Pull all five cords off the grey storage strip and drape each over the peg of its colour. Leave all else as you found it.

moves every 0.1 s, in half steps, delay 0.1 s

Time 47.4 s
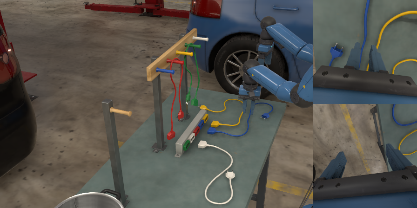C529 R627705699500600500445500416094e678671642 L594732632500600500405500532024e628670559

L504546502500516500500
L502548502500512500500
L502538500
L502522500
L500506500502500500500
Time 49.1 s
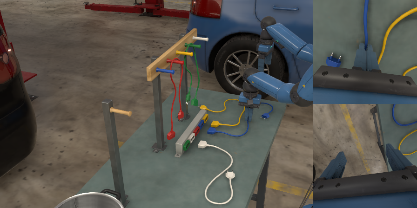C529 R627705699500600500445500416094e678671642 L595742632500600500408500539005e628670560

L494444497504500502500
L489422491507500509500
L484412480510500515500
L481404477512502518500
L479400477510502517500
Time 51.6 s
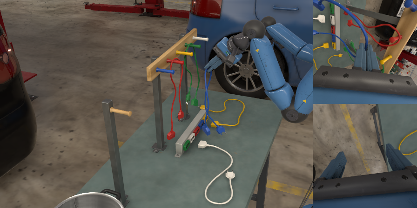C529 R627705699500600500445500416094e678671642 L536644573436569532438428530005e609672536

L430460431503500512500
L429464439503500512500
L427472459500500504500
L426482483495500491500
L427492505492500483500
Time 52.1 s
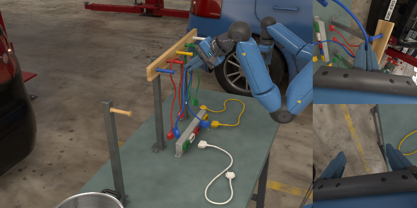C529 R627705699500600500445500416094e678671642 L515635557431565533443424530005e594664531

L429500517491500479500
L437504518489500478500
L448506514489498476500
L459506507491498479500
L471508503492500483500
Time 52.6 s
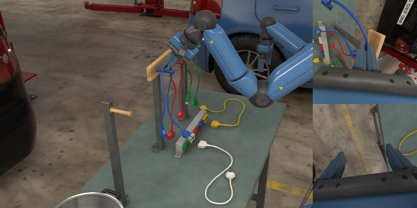C529 R627705699500600500445500416094e678671642 L497636561447581526428441536005e578649535

L484516502494500487500
L494520501495500489519
L500514500
hold
hold
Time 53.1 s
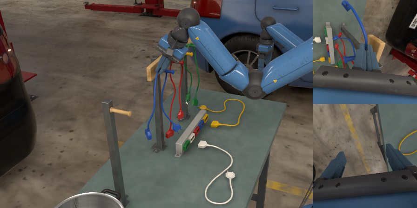C529 R627705699500600500445500416094e678671642 L494640561455586522423450539005e575646536

hold
hold
L502500500500500500526
L509506495
L517510492
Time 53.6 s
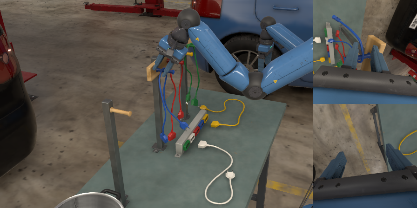C529 R627705699500600500445500416094e677671642 L495640561455587522423450539045e576647536

L509506495
L502504498
hold
hold
L502498498
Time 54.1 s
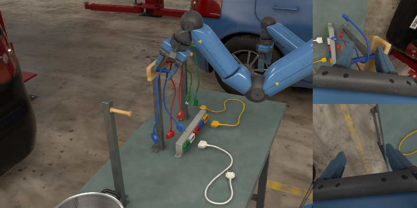C529 R627705699500600500445500416094e677671642 L496642560455586522423450539050e577648535

hold
L502498498
L502498498
hold
hold
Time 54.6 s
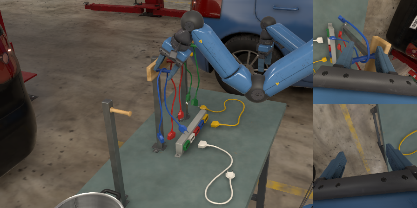C529 R627705699500600500445500416094e678671642 L497641560455586522423450539050e577648535

hold
hold
hold
hold
hold
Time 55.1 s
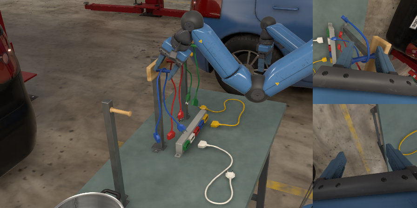C529 R627705699500600500445500416094e678671642 L497641560455586522423450539050e577648535

hold
hold
hold
hold
L509484495503500508500
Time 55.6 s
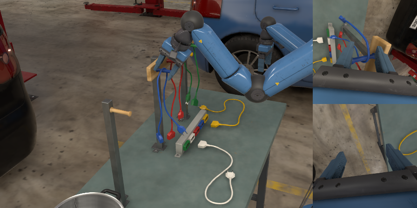C529 R627705699500600500445500416094e678671642 L497641560455586522423450539050e577648535

L517470490504500519500
L539470481505500525500
L560478471507500525500
L573504463506500519500
L575534461501500512474
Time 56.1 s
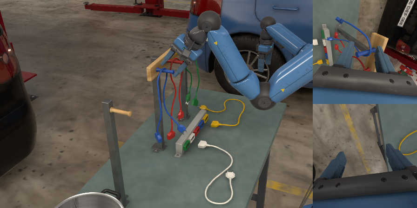C529 R627705699500600500445500416094e677671642 L507636555440575526434434536050e588660531

L563564465494504499500
L550584472487508488500
L539596475486510482500
L535600476486508480500
L533600478486508480500
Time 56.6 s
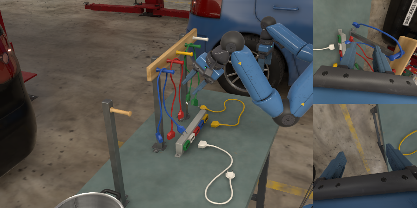C529 R627705699500600500445500416094e678671642 L522656546446581523432441545026e606671526

L533600478487508478500
L535598478487508478500
L535598478487508478500
L533598478487508478500
L531598478489508478500
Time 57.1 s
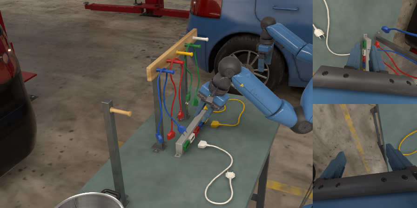C529 R627705699500600500445500416094e678671642 L531684540465592516427463557024e618676524

L533598478489508478500
L533596478487508478500
L531592480487510478500
L528590483489510478500
L524590485490508481500
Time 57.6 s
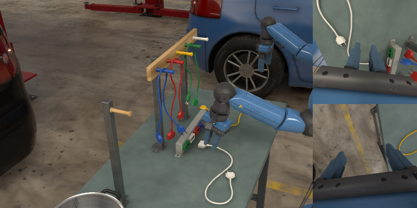C529 R627705699500600500445500416094e678671642 L540711534486599506427486567024e624678523

L522588485492506483500
L520574488494504487500
L513554492495504491500
L507526495497502496500
L502506498
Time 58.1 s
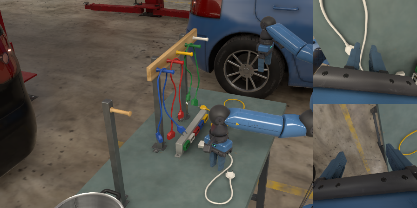C529 R627705699500600500445500416094e678671642 L544731531500600500429500571024e624678523

L500500500500500500500
hold
L500502500
L500522502
L501544506500502500500
L501548504
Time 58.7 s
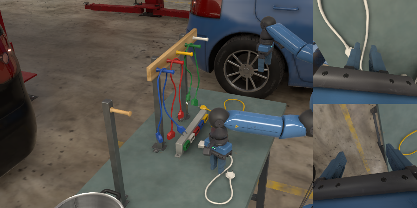C529 R627705699500600500445500416094e678671642 L544735531500600500429500571024e624678523

L500540502
L500522500
hold
L500502500500500500476
hold
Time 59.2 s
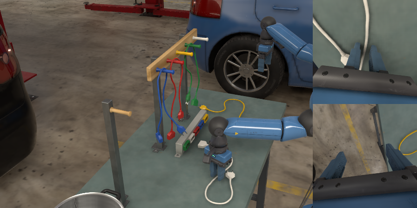C529 R627705699500600500445500416094e678671642 L544742532500600500430500571024e624678523

hold
hold
hold
hold
hold
hold
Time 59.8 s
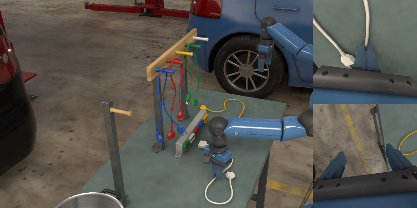C529 R627705699500600500445500416094e678671642 L545742532500600500430500571005e624678523

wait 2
L500472502500500502500
L501442506501498506500
L502422514505496511500
L505410523508496515500
L505402529510496519500
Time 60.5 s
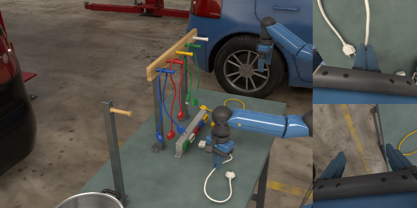C529 R627705699500600500445500416094e677671642 L545726535492600503429492570005e628679523

L506400533510494519500
L504398535512494518500
L504400535512494518500
L503400539512494520500
L505402543514496520500
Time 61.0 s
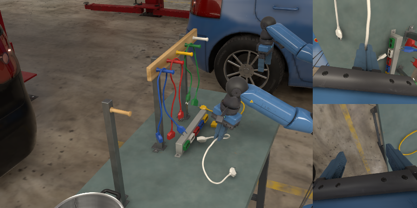C529 R627705699500600500445500416094e677671642 L546698544473595512428471563005e632680524

L506404549514496520500
L507406555514494518500
L508412563516496518500
L510420570516496518500
L511426578516494514500
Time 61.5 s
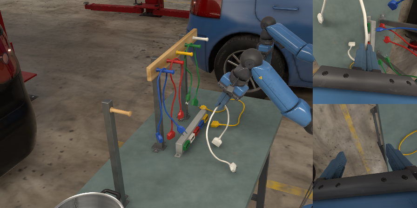C529 R627705699500600500445500416094e677671642 L549673561455586523433450555005e628679527

L512430584517496512500
L511436588517496512500
L513444590517496510500
L515450594513496508500
L514456598511494505500
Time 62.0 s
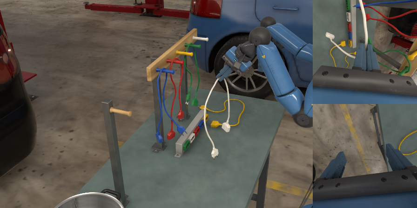C529 R627705699500600500445500416094e677671642 L552656585445577533436437543005e622676539

L514460598510494503500
L514460596510496503500
L516460597508496501500
L516460597506496501500
L514460596504496502500
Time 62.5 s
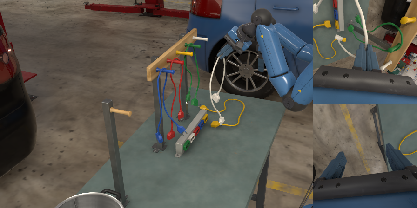C529 R627705699500600500445500416094e678671642 L557645613442574535435432535005e618668557

L514460596504494502500
L512462596505494505500
L507464594503494504500
L488472581497496496500
L469482569492500485500
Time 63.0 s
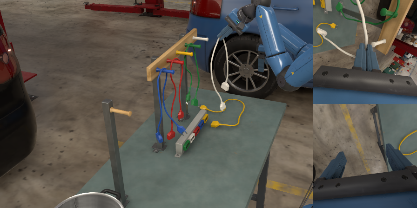C529 R627705699500600500445500416094e678671642 L558636639440573532434432531005e616656576

L451494554487502478500
L440502543485502474500
L445504536485500472500
L458506533485500472500
L471506527487502474500
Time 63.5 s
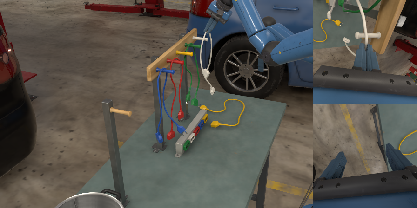C529 R627705699500600500445500416094e678671642 L545636652459589521420455539005e602634588

L480506518491502479500
L487514510494500487500
L491522505497500496519
L496516501
hold
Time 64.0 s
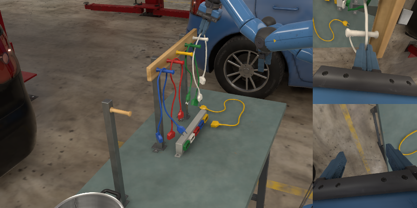C529 R627705699500600500445500416094e678671642 L541640655469594515416466542005e598626590

hold
hold
hold
L500500498500500500526
L511504493
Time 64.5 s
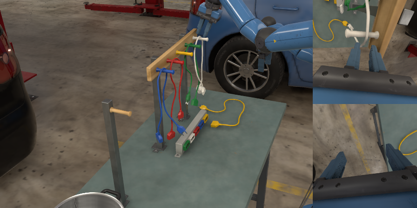C529 R627705699500600500445500416094e678671642 L541640655469594515416466542038e598626590

L519506490
L509504495
L502504498
hold
hold
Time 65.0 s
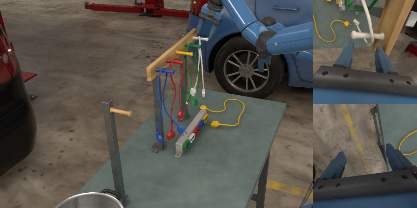C529 R627705699500600500445500416094e677671642 L544641654469594515416465542050e600629589

hold
hold
hold
L500500500
hold
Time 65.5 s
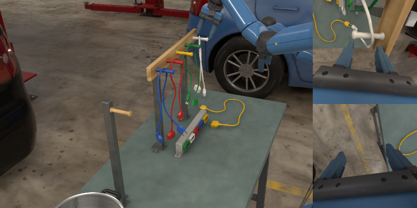C529 R627705699500600500445500416094e678671642 L544641654469594515416465542050e600629589

hold
hold
hold
hold
hold
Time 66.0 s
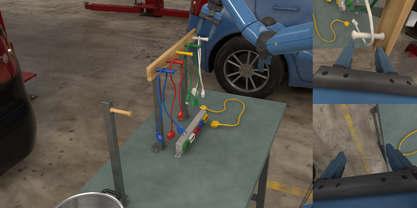C529 R627705699500600500445500416094e678671642 L544641654469594515416465542050e600629589

L506484497507500505500
L517470492517500512500
L534470484522500517500
L549476476524500517500
L566500472520500515500
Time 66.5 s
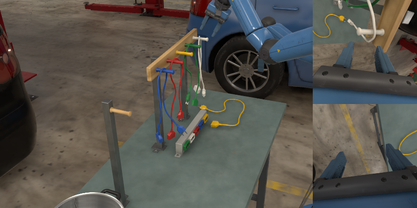C529 R627705699500600500445500416094e677671642 L551635651459586530421450536050e605640585

L578530473515500508474
L570562484509498495500
L559584499502496484500
L547598512498496480500
L538602517496498479500
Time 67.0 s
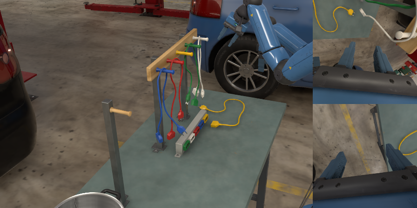C529 R627705699500600500445500416094e678671642 L568652648463586535417452530030e617656576

L536600517494498481500
L538598515494498481500
L538596517494496481500
L538596517494496481500
L536598517494496483500
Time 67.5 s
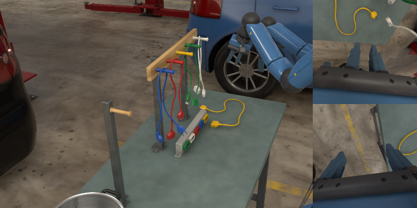C529 R627705699500600500445500416094e678671642 L579680653479593529409470530024e622661572

L536598517494496483500
L536596517496496483500
L536596517496496483500
L536596515494496481500
L535596514494494481500
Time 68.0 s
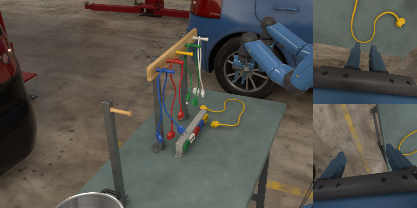C529 R627705699500600500445500416094e678671642 L589708658494597522405487527024e624662572

L530596516494494485500
L525590513493496489500
L519574508495498491500
L513554508499498494500
L505526505500500496500
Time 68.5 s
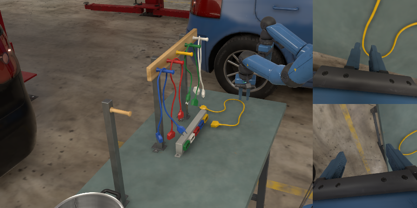C529 R627705699500600500445500416094e678671642 L595731661503599517403499524024e623657578

L502506500500500498500
hold
hold
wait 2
L498500502
hold
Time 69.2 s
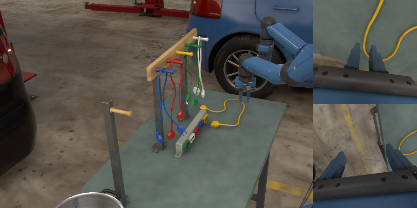C529 R627705699500600500445500416094e678671642 L595732661504598517403500524024e622656579

hold
hold
L502522496
L503544492500502500500
L503546494
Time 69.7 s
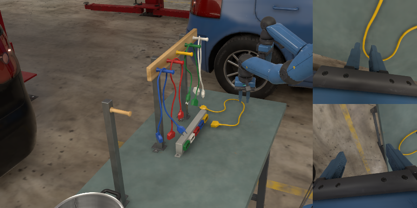C529 R627705699500600500445500416094e678671642 L595735660504598517403500524024e622655580

L500536496
L500520498
hold
hold
L500502500500500500476
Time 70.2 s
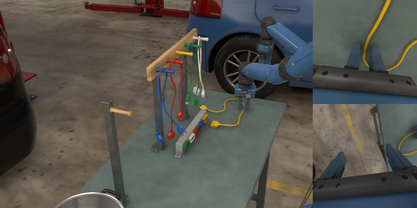C529 R627705699500600500445500416094e678671642 L596741660504598517403500524024e621653582

hold
hold
hold
hold
hold
hold
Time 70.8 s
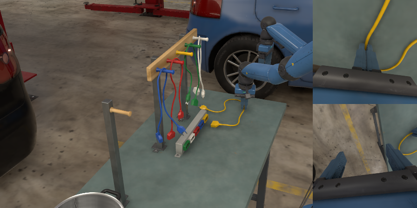C529 R627705699500600500445500416094e678671642 L596741660504598517403500524005e621653582

hold
L498474498
L497442496500500502500
L491420491503502508500
L488408484504502515500
L484398480504502519500
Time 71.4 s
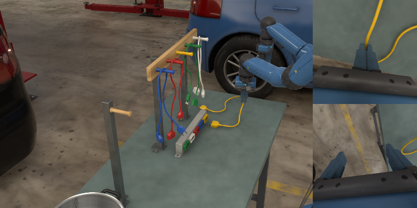C529 R627705699500600500445500416094e677671642 L594725658498598519403494525005e624661573

L482394480502504520500
L482394480502504518500
L482394480504502519500
L479396475504502521500
L475396471502504520500
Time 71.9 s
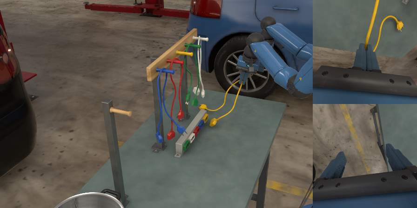C529 R627705699500600500445500416094e678671642 L588696652481595523407475527005e627666567

L470400466502502520500
L464404461504502521500
L459408455504502521500
L454412448504502521500
L451420444504502521500
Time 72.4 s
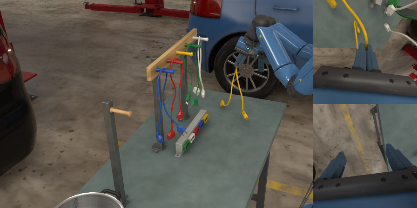C529 R627705699500600500445500416094e678671642 L578670640463589527415456528005e625666566

L447426439502502520500
L444432435502502520500
L440436430502502520500
L438444428502502520500
L436448428502502518500
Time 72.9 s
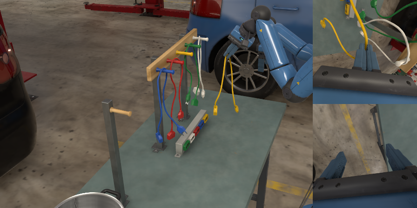C529 R627705699500600500445500416094e678671642 L562652622448580530425440529005e620667561

L436450428502502518500
L435450425502502518500
L435452425502502518500
L434452431502502518500
L432458447501502512500
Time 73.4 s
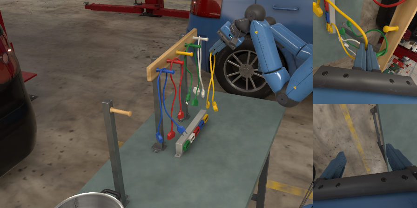C529 R627705699500600500445500416094e678671642 L543639602436569534437428529005e610667554

L428470467498500504500
R500500500 L424486495495500495500
L426498515491500489500
L433502518492500483500
L444504513492500481500
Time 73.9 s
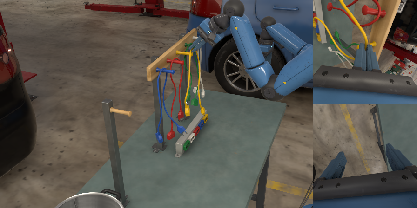C529 R627705699500600500445500416094e678671642 L523635600441575530433434534005e595657556

L453506506490500483500
L463508504492500485500
L478516501494500487500
L490522501495500491519
L498516502
